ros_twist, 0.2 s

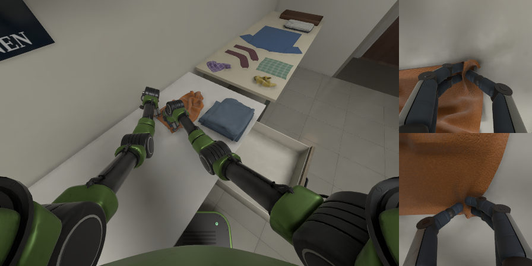R 667 178 817, 0 0 -100, -64 -76 0, 8, tips 0 -13 143, 12 7 143, -12 16 145. L 781 302 817, 0 0 -100, 83 56 0, 3, tips 0 8 141, 12 -11 144, -12 -12 144. Base. Head 0 55. Camera 105 0 1553, 57 0 -82, 0 -100 0

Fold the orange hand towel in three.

right_twist: {linear: {x: 0.004, y: 0.001, z: -0.001}, angular: {x: 0.00, y: 0.00, z: 0.00}}
right_gripper: {position: 0.000}
right_thumb: {thumb_x: 0.000, thumb_y: 0.034, thumb_z: -0.027}
right_index: {index_x: 0.000, index_y: -0.029, index_z: -0.014}
right_middle: {middle_x: 0.000, middle_y: -0.032, middle_z: -0.018}
left_twist: {linear: {x: -0.007, y: 0.000, z: 0.004}, angular: {x: 0.00, y: 0.00, z: 0.00}}
left_gripper: {position: 0.000}
left_thumb: {thumb_x: 0.000, thumb_y: -0.025, thumb_z: -0.012}
left_index: {index_x: 0.000, index_y: 0.022, index_z: -0.012}
left_middle: {middle_x: 0.000, middle_y: 0.025, middle_z: -0.010}
cmd_vel: {linear: {x: 0.000, y: 0.000}, angular: {z: 0.00}}
head: {pan: 0.00, tilt: 0.00}
